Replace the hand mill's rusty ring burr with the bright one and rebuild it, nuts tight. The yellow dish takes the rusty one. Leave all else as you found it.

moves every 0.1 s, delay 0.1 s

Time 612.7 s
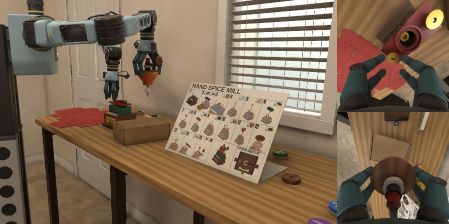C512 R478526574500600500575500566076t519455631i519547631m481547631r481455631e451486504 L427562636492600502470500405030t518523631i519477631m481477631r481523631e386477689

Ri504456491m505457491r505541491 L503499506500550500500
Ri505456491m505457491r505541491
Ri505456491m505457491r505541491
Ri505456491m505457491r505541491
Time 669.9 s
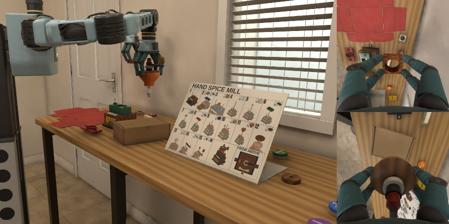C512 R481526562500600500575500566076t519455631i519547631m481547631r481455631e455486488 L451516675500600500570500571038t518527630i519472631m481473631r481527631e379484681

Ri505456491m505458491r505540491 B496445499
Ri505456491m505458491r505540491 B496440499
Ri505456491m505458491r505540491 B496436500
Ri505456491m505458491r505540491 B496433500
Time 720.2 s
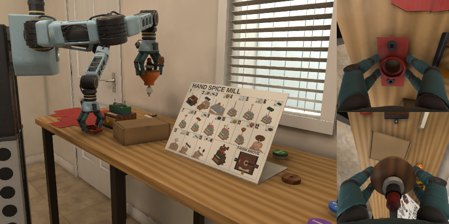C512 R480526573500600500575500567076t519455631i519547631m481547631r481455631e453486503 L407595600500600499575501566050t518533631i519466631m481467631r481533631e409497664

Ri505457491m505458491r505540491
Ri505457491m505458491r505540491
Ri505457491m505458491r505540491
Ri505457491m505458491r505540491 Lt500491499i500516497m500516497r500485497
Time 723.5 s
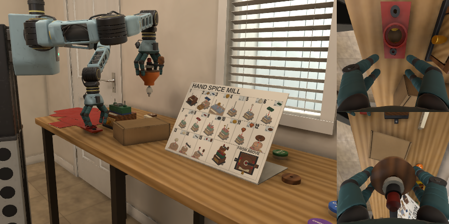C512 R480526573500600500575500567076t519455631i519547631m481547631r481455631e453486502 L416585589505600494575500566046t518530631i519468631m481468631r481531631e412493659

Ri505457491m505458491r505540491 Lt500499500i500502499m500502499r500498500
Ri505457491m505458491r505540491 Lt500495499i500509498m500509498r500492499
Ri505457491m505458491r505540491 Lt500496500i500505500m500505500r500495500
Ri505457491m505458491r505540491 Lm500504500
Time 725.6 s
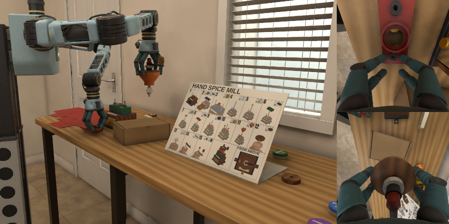C512 R480526573500600500575500567076t519455631i519547631m481547631r481455631e453486502 L416591589505600494575500566026t518521631i519479631m481479631r481521631e412496657

Ri505457491m505458491r505540491 Lt500495500i500505500m500505500r500495500
Ri505457491m505458491r505540491
Ri505457491m505458491r505540491 Lt500495500i500505500m500505500r500495500
Ri505457491m505458491r505540491 Lt500499500i500502500r500498500
Ri505457491m505458491r505540491 Lt500496499i500507498m500507498r500493498
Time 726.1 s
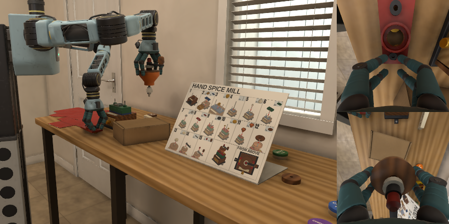C512 R480526573500600500575500567076t519455631i519547631m481547631r481455631e453486502 L416591589505600494575500566017t518516631i519483631m481483631r481517631e412496657

Ri505457491m505458491r505540491 Lt500499500i500501500m500501500r500499500
Ri505457491m505458491r505540491 Lt500496499i500505498m500506498r500494498
Ri505457491m505458491r505540491 L500500500t501500500i500499500m500500501r500500501
Ri505457491m505458491r505540491 L501500500t500497499i500505499m500505499r500495499
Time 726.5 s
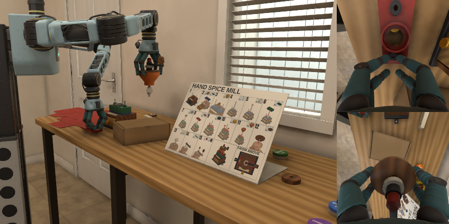C512 R480526573500600500575500567076t519455631i519547631m481547631r481455631e453486502 L416591589505600494575500566011t518514631i519487630m481487630r481513630e412496657

Ri505457491m505458491r505540491 L502499499t500497499i500505499m500505499r500496499
Ri505457491m505458491r505540491 L503499498m500505498r500495498
Ri505457491m505458491r505540491 L503499498m500502499r500498499
Ri505457491m505458491r505540491 L503500498i500500501m500499500
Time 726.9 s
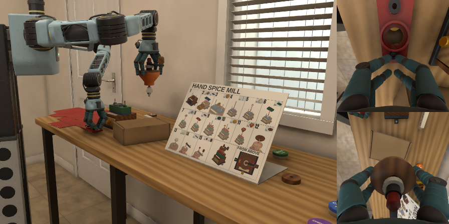C512 R480526573500600500575500567076t519455631i519547631m481547631r481455631e453486503 L417591588505600494575500566004t518511630i519491629m481492629r481509629e412496657

Ri505457491m505458491r505540491 L503500499t500503501i500495502m500494502r500506502
Ri505457491m505458491r505540491 L502500499
Ri505457491m505458491r505540491 Li500495502r500505502
Ri505457491m505458491r505540491 Li500497501
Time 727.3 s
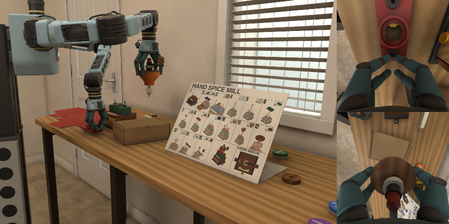C512 R480526573500600500575500567076t519455631i519547631m481547631r481455631e453486503 L418591588505600494575500566009t518513630i519488631m481487631r481513631e412497656

Ri505457491m505458491r505540491
Ri505457491m505458491r505540491
Ri505457491m505458491r505540491
Ri505457491m505458491r505540491 L499499501t500503501i500498500m500497500r500503500
Ri505457491m505458491r505540491 Lt500507501i500494500m500493500r500506500
Ri505457491m505458491r505540491 Lr500506500
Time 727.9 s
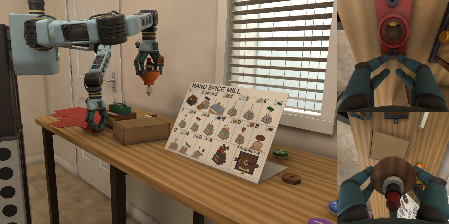C512 R480526573500600500575500567076t519455631i519547631m481547631r481455631e453486502 L418591588505600494575500566016t518516631i519484631m481484631r481516631e412497656

Ri505457491m505458491r505540491
Ri505457491m505458491r505540491
Ri505457491m505458491r505540491
Ri505457491m505458491r505540491
Ri505457491m505458491r505540491 L497500501
Ri505457491m505458491r505540491 L496500503
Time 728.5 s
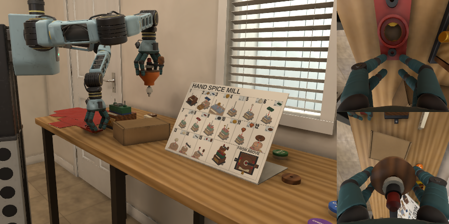C512 R480526573500600500575500567076t519455631i519547631m481547631r481455631e453486502 L418591588505600494575500566025t518521632i519480632m481479631r481520631e412497657

Ri505457491m505458491r505540491 L494501504
Ri505457491m505458491r505540491 L493501505
Ri505457491m505458491r505540491 L494500504
Ri505457491m505458491r505540491 L496500503
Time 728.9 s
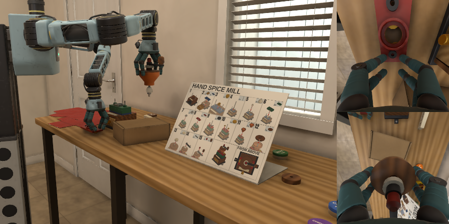C512 R480526573500600500575500567076t519455631i519547631m481547631r481455631e453486502 L417591589505600494575500566025t518521631i519480631m481479631r481520631e412497658

Ri505457491m505458491r505540491
Ri505457491m505458491r505540491
Ri505457491m505458491r505540491 Lt500500499
Ri505457491m505458491r505540491
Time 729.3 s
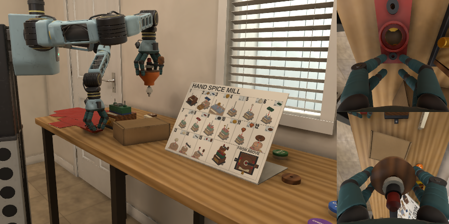C512 R480526573500600500575500567076t519455631i519547631m481547631r481455631e453486502 L417591589505600494575500566025t518520631i519480631m481479631r481520631e412497658

Ri505457491m505458491r505540491 Lt500494500i500506500m500505500r500495500
Ri505457491m505458491r505540491 Lt500496500
Ri505457491m505458491r505540491 Lt500496501m500505500r500495500
Ri505457491m505458491r505540491 Lt500495500i500506500m500505500r500495500
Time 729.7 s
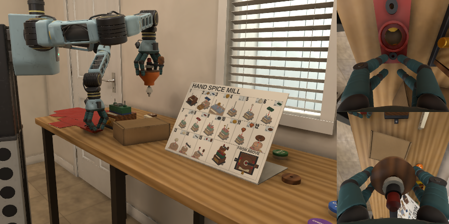C512 R480526573500600500575500567076t519455631i519547631m481547631r481455631e453486503 L416592589505600494575500566016t518516631i519484631m481483631r481516631e412497658

Ri505457491m505458491r505540491 Lm500505500r500495500
Ri505457491m505458491r505540491 Lt500496498i500506498m500505498r500494498
Ri505457491m505458491r505540491 Lt500495498i500510496m500508497r500491497
Ri505457491m505458491r505540491 Lr500493497
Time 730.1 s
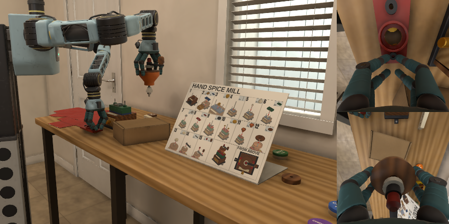C512 R480526573500600500575500567076t519455631i519547631m481547631r481455631e453486503 L417591589505600494575500566008t518512630i519488631m481489630r481510630e412497658

Ri505457491m505458491r505540491 Lt500496499m500506498r500494498
Ri505457491m505458491r505540491 Lt500496499i500506498m500504499
Ri505457491m505458491r505540491 Li500506498m500505498r500495498
Ri505457491m505458491r505540491 Lt500496499i500508497m500506498r500494498
Ri505457491m505458491r505540491 Lt500495498i500509496m500507497r500493497
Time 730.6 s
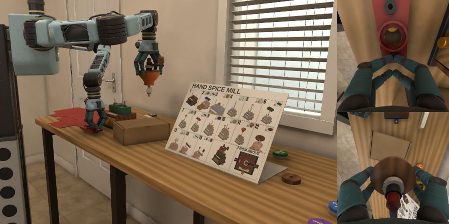C512 R480526573500600500575500567076t519455631i519547631m481547631r481455631e453486503 L417591589505600494575500566000t518510630i519493629m481493629r481506629e412496658

Ri505457491m505458491r505540491
Ri505457491m505458491r505540491 Li500507497m500505498r500495498
Ri505457491m505458491r505540491 L499501500t500496499
Ri505457491m505458491r505540491 L500501500
Ri505457491m505458491r505540491 L501501499
Ri505457491m505458491r505540491 L502501499t500497499i500506498m500503499r500497499
Ri505457491m505458491r505540491 L503501498t500499499i500504498m500501499r500499499
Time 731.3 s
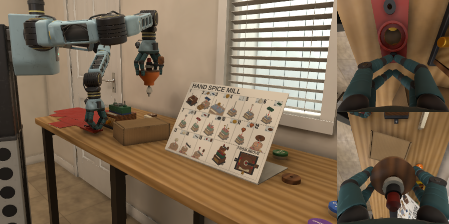C512 R479526573500600500575500567076t519455631i519547631m481547631r481455631e453486503 L417591589505600494575500566000t518509630i519493629m481493629r481506629e412496658

Ri505457491m505458491r505540491 L504501498t500500499i500502499m500499500r500501500
Ri505457491m505458491r505540491 L503501498t500501500i500501499m500498500r500501500
Ri505457491m505458491r505540491 L503501498t500499500i500503499m500502499r500498499
Ri505457491m505458491r505540491 Lt500495499i500508497m500507497r500493497
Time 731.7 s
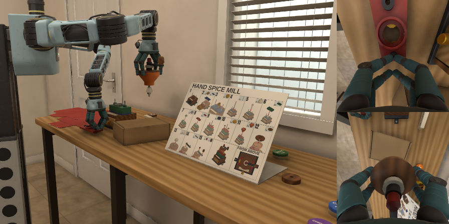C512 R480526573500600500575500567076t519455631i519547631m481547631r481455631e453486503 L418591589505600494575500566000t518510629i519493629m481492629r481507629e412497657

Ri505457491m505458491r505540491 Lm500508497
Ri505457491m505458491r505540491 Lt500495498
Ri505457491m505458491r505540491 Lm500506498
Ri505457491m505458491r505540491 Lt500497498i500506497m500504498r500496498
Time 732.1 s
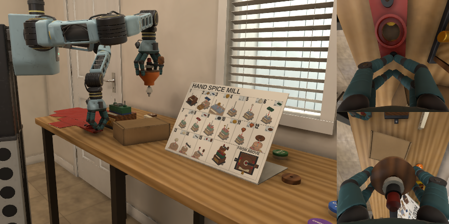C512 R480526573500600500575500567076t519455631i519547631m481547631r481455631e453486503 L419591588505600494575500566000t519509630i519493630m481494628r481506629e412497657

Ri505457491m505458491r505540491 Lt500497499m500503499r500497499
Ri505457491m505458491r505540491
Ri505457491m505458491r505540491 L499500500t500496498i500508496m500506497r500494497
Ri505457491m505458491r505540491 Lt500495498
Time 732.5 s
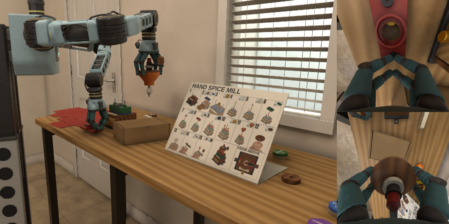C512 R480526573500600500575500567076t519455631i519547631m481547631r481455631e453486503 L419591588505600494575500566000t519510630i519493629m481493629r481506629e412497657

Ri505457491m505458491r505540491 L499499500
Ri505457491m505458491r505540491 L499498500
Ri505457491m505458491r505540491 L499497500
Ri505457491m505458491r505540491 L499496500
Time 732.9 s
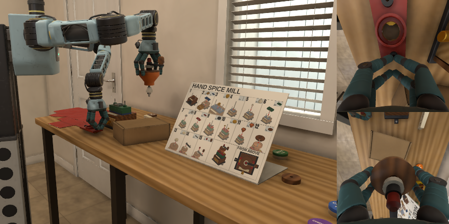C512 R480526573500600500575500567076t519455631i519547631m481547631r481455631e453486503 L419591588505600494575500566000t519510629i519493629m481494628r481506629e412497657

Ri505457491m505458491r505540491 L499493500
Ri505457491m505458491r505540491 L498490500
Ri505457491m505458491r505540491 L498487500e500491503
Ri505457491m505458491r505540491 L498487500e500490503
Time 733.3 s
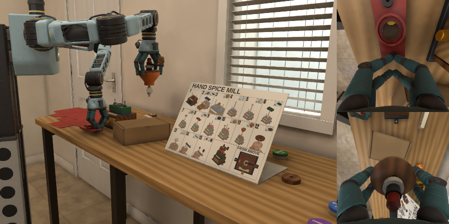C512 R480526573500600500575500567076t519455631i519547631m481547631r481455631e453486502 L419589588505600494575500566000t519510629i519493629m481494628r481506629e412495657

Ri505457491m505458491r505540491 L499490501e500492502
Ri506457491m506458491r505540491 Le500495501
Ri506457491m506458491r505540491
Ri506457491m506458491r505540491
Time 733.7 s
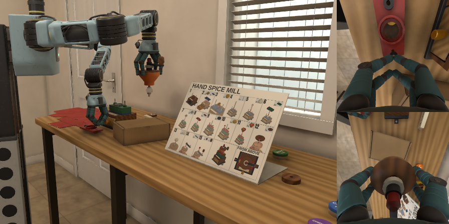C512 R480526573500600500575500567076t519455631i519547631m481547631r481455631e453486503 L419586588505600494575500566000t519510629i519493629m481494628r481506629e412493658

Ri506457491m506458491r505540491
Ri506457491m506458491r505540491
Ri506457491m506458491r505540491 L498503500
Ri506457491m506458491r505540491 L498507500
Ri506457491m506458491r505540491 L497510500
Ri506457491m506458491r505540491 L498511500
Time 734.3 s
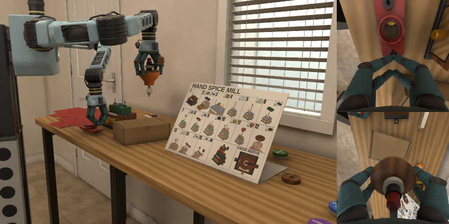C512 R480526573500600500575500567076t519455631i519547631m481547631r481455631e453486503 L419587588505600494575500566000t519510629i519493629m481494628r481506629e412494657

Ri506457491m506458491r505540491 L498510500
Ri506457491m506458491r505540491 L498508500
Ri506457491m506458491r505540491 L498506501
Ri506457491m506458491r505540491
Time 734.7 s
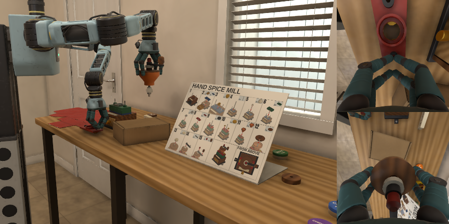C512 R480526573500600500575500567076t519455631i519547631m481547631r481455631e453486503 L419591588505600494575500566000t519510629i519493629m481494628r481506629e412496657

Ri506457491m506458491r505540491
Ri506457491m506458491r505540491
Ri506457491m506458491r505540491
Ri506457491m506458491r505540491
Ri506457491m506458491r505540491 Lt500496499i500507497m500505498r500495498
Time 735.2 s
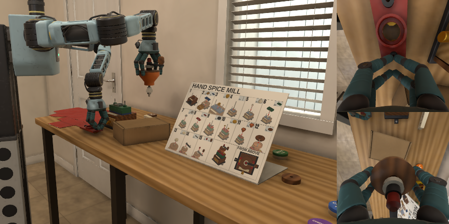C512 R480526573500600500575500567076t519455631i519547631m481547631r481455631e453486503 L419591588505600494575500566000t519510629i519493629m481494628r481506629e412496657

Ri506457491m506458491r505540491 Lt500506501i500495500m500493501r500507501
Ri506457491m506458491r505540491 Lt500522502i500477502m500476503r500524503
Ri506457491m506458491r505540491 Lt500530501i500467502m500468502r500533502
Ri506457491m506458491r505540491 Lt500527500m500472501
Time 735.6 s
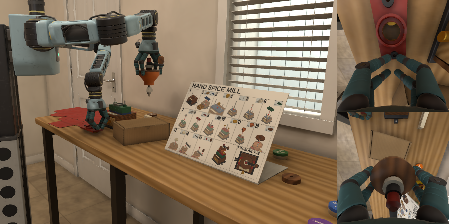C512 R480526573500600500575500567076t519455631i519547631m481547631r481455631e453486503 L419591588505600494575500566032t519527632i519478631m481477631r481522631e412496657

Ri506457491m506458491r505540491 Lt500514500i500482500r500518500
Ri506457491m506458491r505540491 Lm500492500
Ri506457491m506458491r505540491
Ri506457491m506458491r505540491 Li500498500
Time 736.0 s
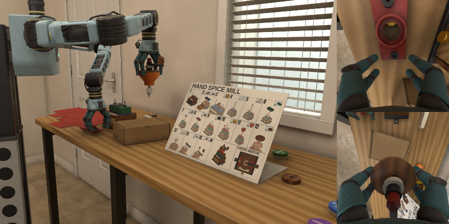C512 R480526573500600500575500567076t519455631i519547631m481547631r481455631e453486503 L419591588505600494575500566064t519541631i519460631m481460631r481540631e412496657

Ri506457491m506458491r505540491
Ri506457491m506458491r505540491 L499499500
Ri506457491m506458491r505540491
Ri506457491m506458491r505540491 L499497500
Ri506457491m506458491r505540491 L498494500
Ri506457491m506458491r505540491 L497490502
Ri506457491m506458491r505540491 L494488505501499500500
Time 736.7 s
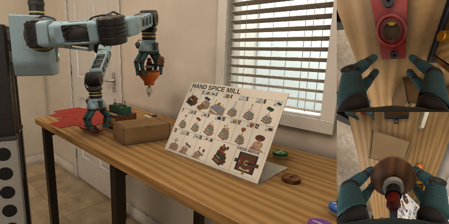C512 R480526573500600500575500567076t519455631i519547631m481547631r481455631e453486503 L418590588505600494575500566064t519541631i519460631m481460631r481540631e412495657

Ri506457491m506458491r505540491 L490488510501498501500
Ri506457491m506458491r505540491 L483492515502497502500
Ri506457491m506458491r505540491 L479495520503496503500
Ri506457491m506458491r505540491 L476498523503495503500e493495514
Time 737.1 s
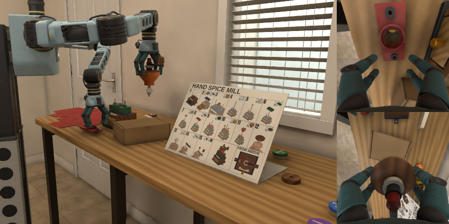C512 R480526573500600500575500567076t519455631i519547631m481547631r481455631e453486503 L415587592504600496574500568064t519541631i519460631m481460631r481540631e411493660

Ri506457491m506458491r505540491 L476499523503495503500e493495513
Ri506457491m506458491r505540491 L478500521503496503500e494495511
Ri506457491m506458491r505540491 L483501516503497503500
Ri506457491m506458491r505540491 L489500510
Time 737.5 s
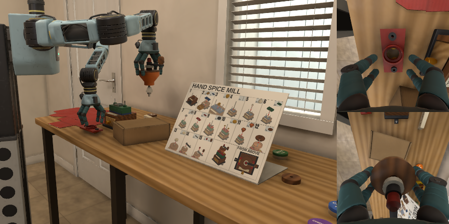C512 R480526573500600500575500567076t519455631i519547631m481547631r481455631e453486502 L408587599501600499570500571064t519541631i519460631m481460631r481540631e409492664

Ri506457491m506458491r505540491 L494500505
Ri506457491m506458491r505540491
Ri506457491m506458491r505540491
Ri506457491m506458491r505540491
Ri506457491m506458491r505540491 Lt500498500i500502500m500502500r500498500
Ri506457491m506458491r505540491 L496500504t500489500i500512500m500512500r500488500
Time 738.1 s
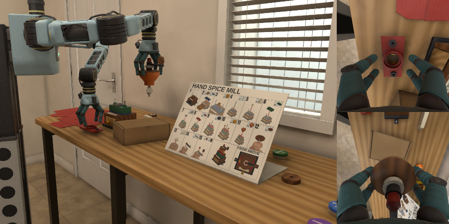C512 R480526573500600500575500567076t519455631i519547631m481547631r481455631e453486503 L407587600500600500570500572064t519540631i519460631m481460631r481540631e409492665

Ri506457491m506458491r505540491 L493500508
Ri506457491m506458491r505540491 L490500514t500496500i500502500m500502500r500498500e491501515
Ri506457491m506458491r505540491 L487500517t500496499i500507499m500507499r500493499e486507521
Ri506457491m506458491r505540491 L486500520t500499500i500501500m500501500r500498500e481511527
